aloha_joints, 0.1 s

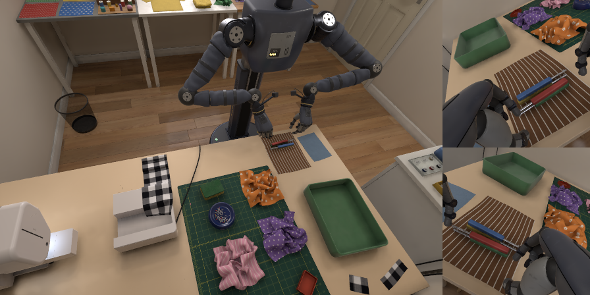R joints 20 45 -70 134 1 -72 83, 345 -71 811, -2 29 -96, 100 5 0, 18, tips 15 23 124, 15 69 125, 7 44 74, -10 40 66, -21 40 59. L joints 59 48 -111 133 2 -65 110, 349 82 807, -3 -29 -96, -99 10 0, 14, tips 16 -24 124, 16 -63 124, 7 -43 73, -10 -40 65, -21 -39 59. Torso joints 709. Base. Camera 954 -574 1677, -54 23 -81, 28 96 8
[1.028, 0.843, -1.940, 2.321, 0.026, -1.132, 1.920, 0.14, 0.016, -0.024, 0.124, 0.016, -0.063, 0.124, 0.007, -0.043, 0.073, -0.010, -0.040, 0.065, -0.021, -0.039, 0.059, 0.358, 0.787, -1.221, 2.336, 0.022, -1.256, 1.454, 0.19, 0.015, 0.023, 0.124, 0.015, 0.069, 0.125, 0.007, 0.044, 0.074, -0.010, 0.040, 0.066, -0.021, 0.040, 0.059, 0.709, 0.000, 0.000, 0.000]

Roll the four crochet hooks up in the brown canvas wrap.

[1.026, 0.825, -1.957, 2.301, 0.005, -1.128, 1.943, 0.01, 0.017, -0.040, 0.121, 0.018, -0.052, 0.121, 0.007, -0.043, 0.072, -0.010, -0.040, 0.064, -0.021, -0.039, 0.058, 0.340, 0.770, -1.227, 2.316, -0.010, -1.244, 1.469, 0.12, 0.015, 0.026, 0.124, 0.015, 0.068, 0.125, 0.007, 0.044, 0.075, -0.011, 0.040, 0.066, -0.021, 0.038, 0.059, 0.709, 0.000, 0.000, 0.000]
